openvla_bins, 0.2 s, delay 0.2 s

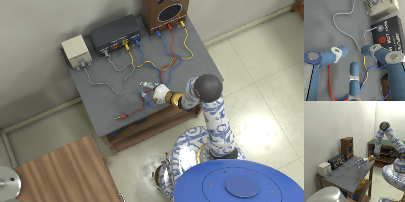R -39 -62 1569, -77 -30 57, 24 -96 -17, 27, tips 0 -21 147, 19 11 147, -19 11 146. Base. Camera 1570, 0 -29 -96

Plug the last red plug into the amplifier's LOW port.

128 129 128 128 129 127 49 128 128 128 128 128 128 128 128 128 128 128 128
